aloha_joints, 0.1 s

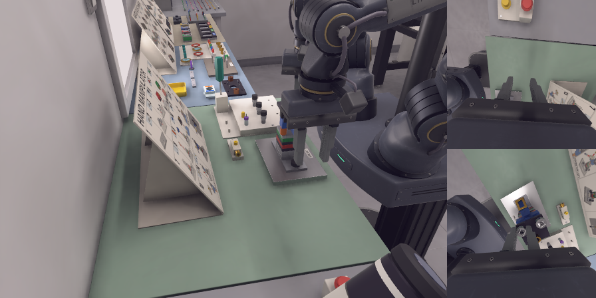R joints -57 28 -6 101 -11 67 169, 307 64 965, 1 0 -100, 93 -37 0, 20. L joints -14 4 -19 103 -19 73 -89, 380 306 983, 0 0 -100, 100 0 0, 36. Torso joints 430. Base. Camera 587 753 1323, -10 -82 -56, -99 14 -4
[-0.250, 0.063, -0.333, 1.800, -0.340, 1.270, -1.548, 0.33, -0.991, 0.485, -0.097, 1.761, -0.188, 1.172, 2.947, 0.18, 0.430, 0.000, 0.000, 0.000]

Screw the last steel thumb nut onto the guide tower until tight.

[-0.250, 0.064, -0.333, 1.800, -0.340, 1.270, -1.547, 0.33, -0.990, 0.486, -0.097, 1.759, -0.188, 1.175, 2.946, 0.31, 0.430, 0.000, 0.000, 0.000]
